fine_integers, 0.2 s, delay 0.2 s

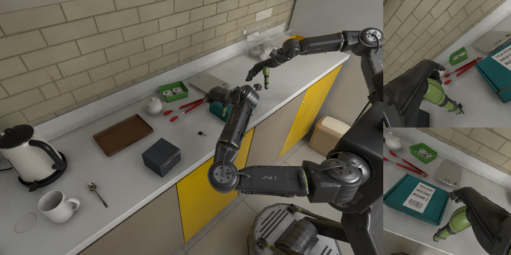R 564 -110 151, -7 28 -96, 100 -2 -8, 96, tips 15 -12 123, 21 106 124, 4 106 126, -13 104 123, -29 104 103. L 566 189 163, 37 0 -93, -93 0 -37, 72, tips 15 12 123, 15 -106 123, 6 -44 74, -10 -40 66, -21 -39 60. Base. Camera 44 732 747, 57 -44 -69, -64 -77 -3
56393,-10996,15120,-20690,-19969,-2150,9600,1481,-1223,12298,2142,10584,12419,413,10611,12581,-1258,10446,12289,-2918,10370,10259,56622,18876,16254,-20105,20154,-3854,7227,1511,1244,12293,1497,-10614,12350,647,-4353,7420,-997,-4008,6583,-2113,-3871,5986,0,0,0

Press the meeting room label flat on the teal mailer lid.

56356,-15637,16700,-20692,-19971,-2101,9600,1491,-1243,12297,2132,10586,12430,435,10686,12565,-1211,10728,12205,-2801,10491,10171,56624,18862,16245,-20111,20151,-3861,7197,1450,1228,12309,1502,-10613,12363,645,-4353,7431,-1003,-4003,6546,-2085,-3864,5993,3,4,-2
